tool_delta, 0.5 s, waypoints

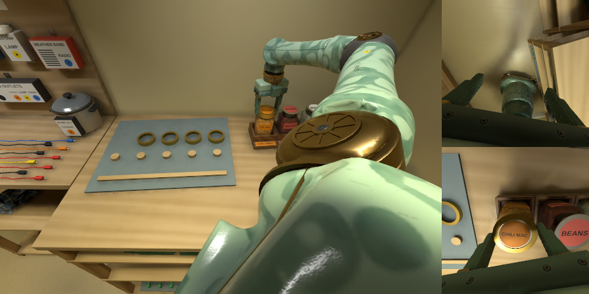R 181 432 648, 0 100 -2, 96 0 28, 73. L -527 395 58, 3 100 -2, 51 0 86, 110. Base. Head -59 45. Camera 581, 0 70 71, 100 0 0

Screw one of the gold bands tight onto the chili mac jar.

R500501500499500540491 L500500500 B500500500
